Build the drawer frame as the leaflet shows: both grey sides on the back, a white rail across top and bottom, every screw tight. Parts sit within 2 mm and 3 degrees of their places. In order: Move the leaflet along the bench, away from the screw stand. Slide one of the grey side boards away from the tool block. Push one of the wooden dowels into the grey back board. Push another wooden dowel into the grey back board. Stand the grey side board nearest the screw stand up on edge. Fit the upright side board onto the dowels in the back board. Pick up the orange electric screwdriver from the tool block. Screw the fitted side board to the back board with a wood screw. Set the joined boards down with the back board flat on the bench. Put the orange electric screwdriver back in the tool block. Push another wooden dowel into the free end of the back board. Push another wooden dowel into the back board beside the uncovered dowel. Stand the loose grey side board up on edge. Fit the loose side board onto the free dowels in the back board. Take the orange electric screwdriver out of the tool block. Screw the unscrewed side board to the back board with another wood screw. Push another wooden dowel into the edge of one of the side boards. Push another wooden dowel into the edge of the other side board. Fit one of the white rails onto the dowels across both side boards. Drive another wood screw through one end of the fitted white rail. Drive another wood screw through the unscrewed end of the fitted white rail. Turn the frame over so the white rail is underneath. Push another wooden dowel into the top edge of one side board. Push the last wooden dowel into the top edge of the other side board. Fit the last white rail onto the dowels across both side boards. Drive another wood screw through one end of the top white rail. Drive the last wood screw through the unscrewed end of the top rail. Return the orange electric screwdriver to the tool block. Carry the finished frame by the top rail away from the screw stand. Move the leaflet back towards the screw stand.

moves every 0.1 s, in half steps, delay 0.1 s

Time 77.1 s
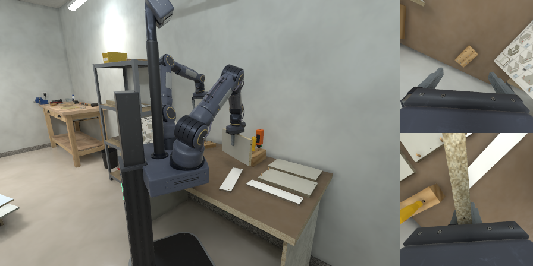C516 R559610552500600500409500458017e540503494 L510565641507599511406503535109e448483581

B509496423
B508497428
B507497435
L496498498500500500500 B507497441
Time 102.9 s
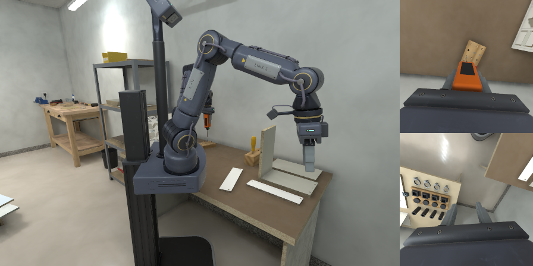C516 R577564377512599493536503593045e514480430 L517595655500600500425500566041e486495596

hold
hold
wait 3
L498498498
hold
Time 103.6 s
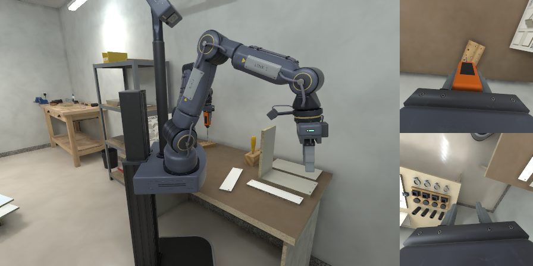C516 R577564377512599493536503593045e514480430 L516592655500600500425500566041e486494595

hold
hold
L498474498
L498452498e488488488
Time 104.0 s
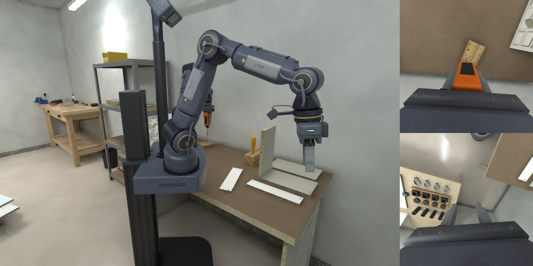C516 R577564377512599493536503593045e514480430 L516592655500600500425500566041e486494595

L498444500
L496456499
L500472498
hold
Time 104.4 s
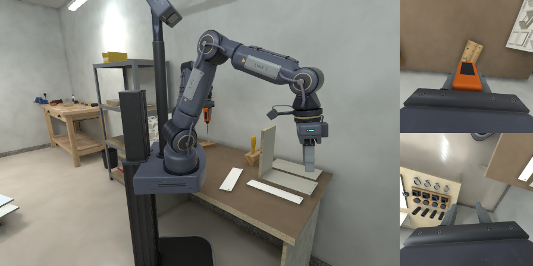C516 R577564377512599493536503593045e514480430 L516582656500600500425500566041e484491592

hold
hold
B500499502
L498496498 B500496508
B500491518
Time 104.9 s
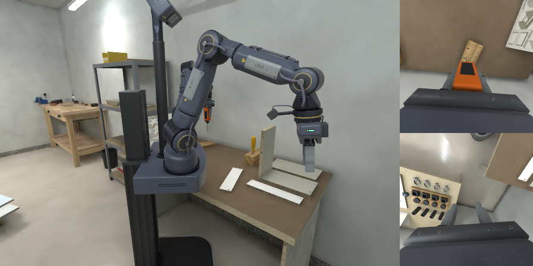C516 R577564377512599493536503593045e514480430 L516582656500600500425500566041e484491592

B499486529
B499481539
B500477547
B500473556
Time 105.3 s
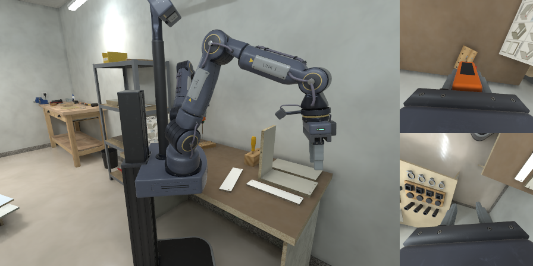C516 R585564381512599494528503596045e519480428 L503582654500600500420500560041e476491588

B500470562
B500466570
B500464575
B500461580
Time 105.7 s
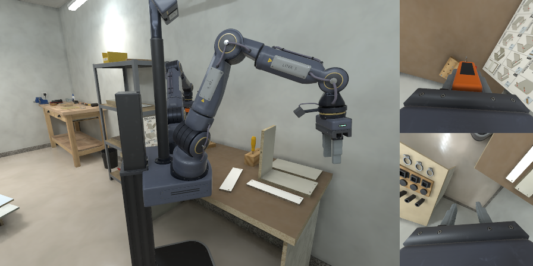C516 R604564392513599496511503599045e530480427 L474582646500600500411500545041e459491576

B501461581
B501459584
B501460582
B500461581
